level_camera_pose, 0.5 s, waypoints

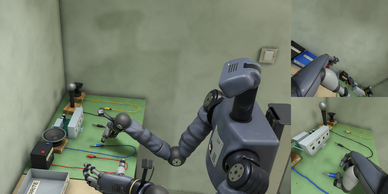R -156 1092 1390, -47 88 -9, 5 13 99, 10, tips 18 29 106, 17 65 108, 6 43 74, -10 41 66, -21 38 60. L -90 776 860, -30 18 94, 95 0 31, 96, tips 15 12 123, 21 -106 124, 4 -106 125, -13 -107 122, -28 -104 102. Base. Camera 1128, 3 52 86, 100 -5 0
R461773597453588491505513599010t500500500i500500500m500500500r500500500l500500500 L477694465470518594595500531096t500500500i500500500m500500500r500500500l500500500 B500500500

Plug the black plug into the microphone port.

R459775633452588503528512595010
